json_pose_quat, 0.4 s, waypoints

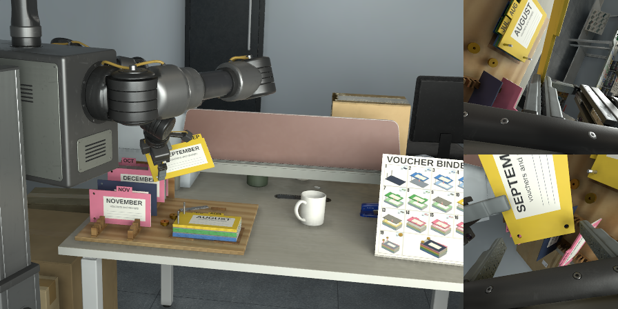R 517 -30 984, 59 41 -69, -41 -59 -70, 110. L 594 -25 1001, -39 -61 -69, -59 -42 69, 3. Base. Camera -981 -973 1489, 87 41 -27, 43 -90 3
{"right": {"position": [0.517, -0.030, 0.984], "rotation": [0.321, -0.862, 0.323, -0.224], "gripper": 0.110}, "left": {"position": [0.594, -0.025, 1.001], "rotation": [0.388, 0.840, -0.376, -0.056], "gripper": 0.003}, "base": [0.000, 0.000, 0.000]}

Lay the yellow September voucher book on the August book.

{"right": {"position": [0.532, -0.021, 0.964], "rotation": [0.322, -0.863, 0.319, -0.222]}, "left": {"gripper": 0.000}, "base": [0.000, 0.000, -0.001]}
